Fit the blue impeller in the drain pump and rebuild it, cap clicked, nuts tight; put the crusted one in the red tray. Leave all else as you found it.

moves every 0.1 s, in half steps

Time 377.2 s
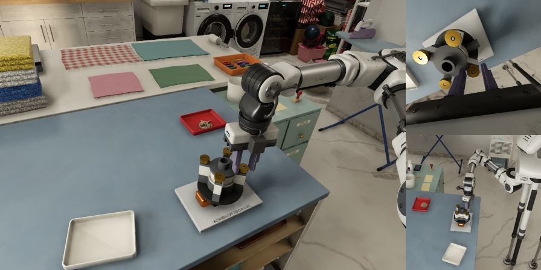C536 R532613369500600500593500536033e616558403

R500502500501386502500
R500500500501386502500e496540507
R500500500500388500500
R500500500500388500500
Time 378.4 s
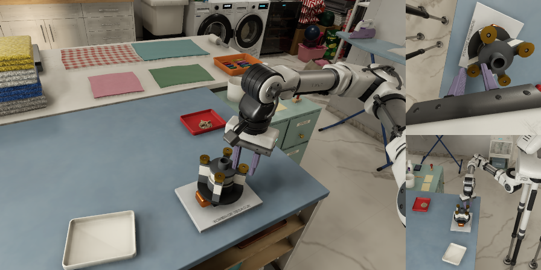C536 R532613369500600500407500537033e614567405

R500500500500394500500e502492499
R500500500500432500500e503478497
R500500500500472500500
R500500500
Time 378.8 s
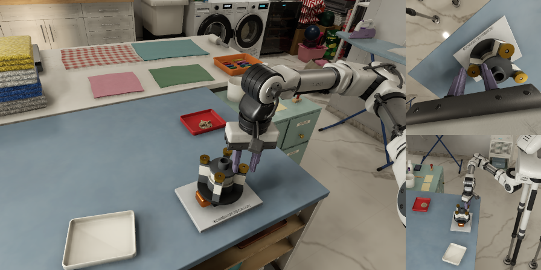C536 R532613369500600500401500488033e614565404

R500500500498500501467
hold
hold
hold
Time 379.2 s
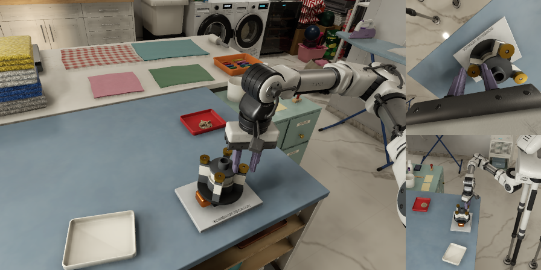C536 R532613369500600499401500487033e615566404

hold
hold
R500500500502508499500
R500500500502542499500
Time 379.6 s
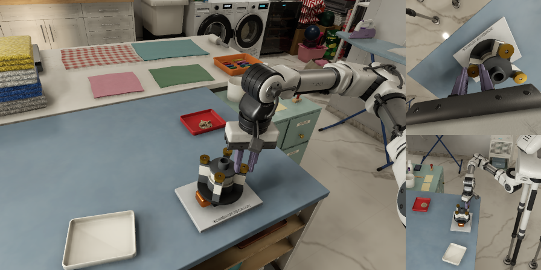C536 R531613369500600500401500489023e615566404

R500500500500580500500
R501500502500600500500
R501500502500604500500
R501500502499606498500
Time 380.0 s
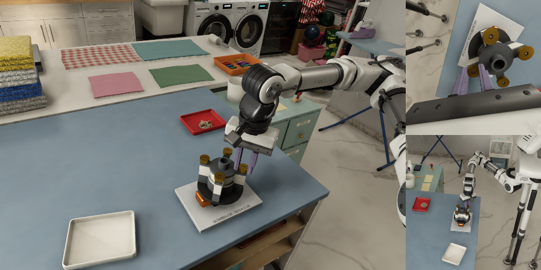C536 R531613369500600500413500549023e616560403

R501500502499606498500
R501500502499606498500
R502500501499606498500
R502500501499606498500
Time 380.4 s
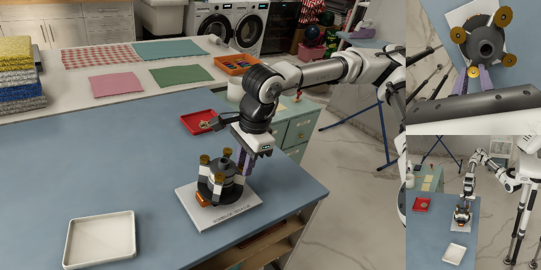C536 R531613369499600500470500595023e617553401

R502500501499606498500
R502500501499606498500
R502500501499606498500e497492497
R502500501499604498500e498504501
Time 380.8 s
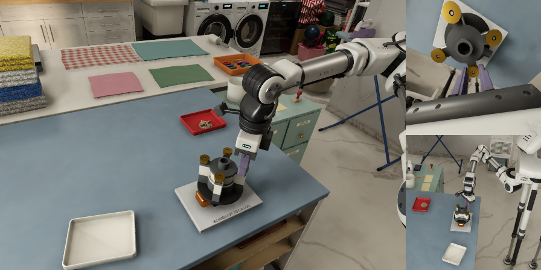C536 R531613369499600500542500591023e617547399

R502500501499604498500e500498500
R502500501499606498500e498502501
R502500501499606498500
R502500501499606498500e498502501
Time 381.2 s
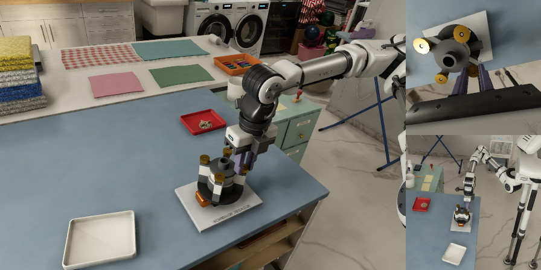C536 R531613369499600500592500538023e617547399

R502500501499604498500e499506502
R502500501499592498500
R502500501499580498500e498502501
R502500501499574498500e497512505
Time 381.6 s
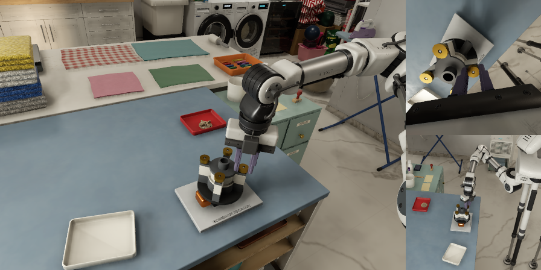C536 R531613369499600500597501474023e617546399

R501500502499574498500
R501500502499574498500
R501500502499570498500e500478492
R501500502500548500500
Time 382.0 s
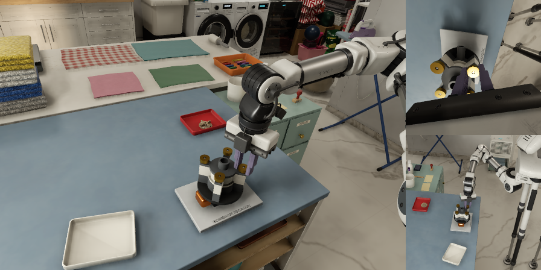C536 R531613369500600500573500432023e617545399

hold
hold
hold
R500500500500504500513
hold
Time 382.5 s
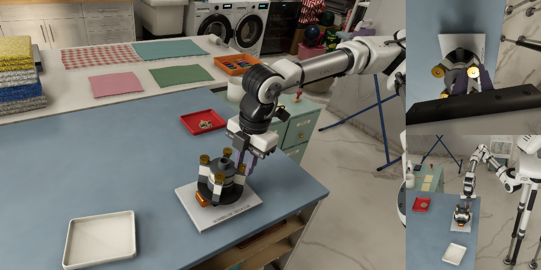C536 R531613369500600500567500426023e617544399

hold
hold
hold
hold
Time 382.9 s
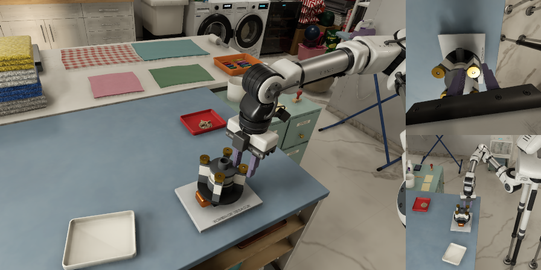C536 R531613369500600500566500425036e617544399

R500480500
R500458500500500500540
R500432500500500500540
R499416496499500498540
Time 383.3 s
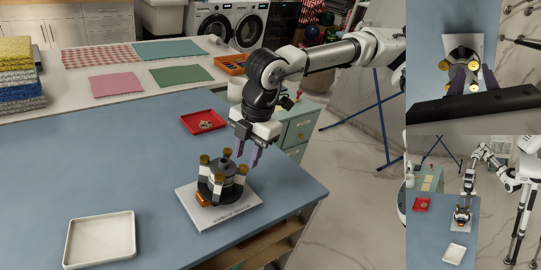C536 R532603369500600500566500425039e618541397

R493408490500500500540e494466485
R489410482500500500540e484484496
R491426482500500500540e477504506
R494446485499500498535e479504506
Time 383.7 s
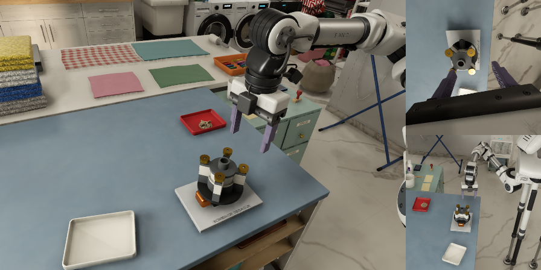C536 R530586366500600500566500425076e616537396

R496472493
R497490497500500500500
hold
hold
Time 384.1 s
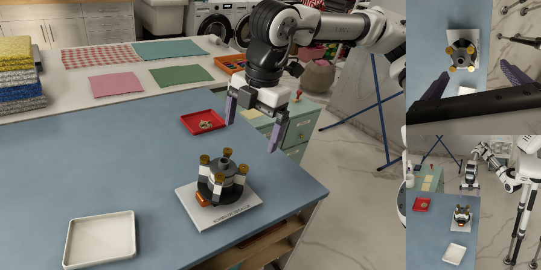C536 R529584365500600500566500425110e614537396

hold
hold
hold
hold
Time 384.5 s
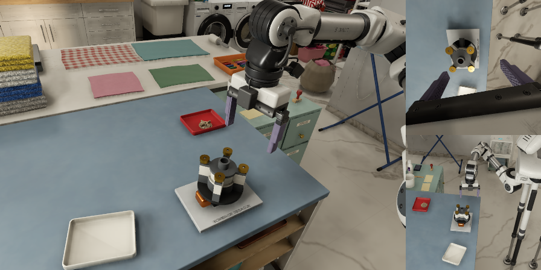C536 R529584365500600500566500425110e614537396

hold
hold
hold
hold
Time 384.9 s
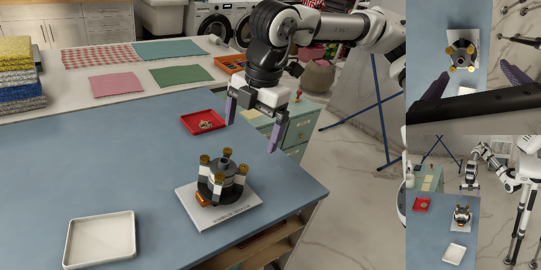C536 R529584365500600500566500425110e614537396

done
